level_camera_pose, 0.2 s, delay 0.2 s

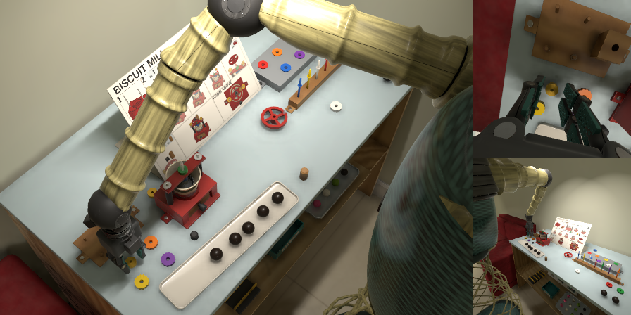R -255 1218 551, 0 100 0, 64 0 77, 38. Base. Camera 2062, 0 83 56, 100 0 0
R436804388500600500564500577038 B500500500

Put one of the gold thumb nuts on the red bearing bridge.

R436811388500600500564500577038
